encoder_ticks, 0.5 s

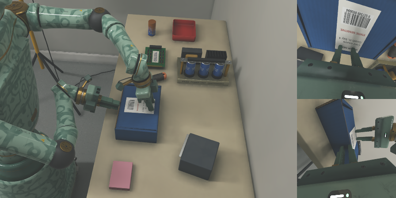R joints 69 4 -100 110 36 -140 59, 482 43 59, 97 -1 -25, 25 -1 97, 13. L joints 99 12 -89 72 105 -99 -89, 620 39 85, 27 0 -96, 1 100 0, 28. Torso joints 267. Base. Camera 645 -707 951, -3 66 -75, 100 8 3
2835,2095,909,3301,2454,459,2717,13,3174,2180,1032,2869,3242,925,1037,28,267,0,0,2048

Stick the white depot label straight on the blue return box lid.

2837,2096,910,3298,2457,464,2715,12,3187,2247,1000,3082,3253,906,1194,28,266,0,0,2048
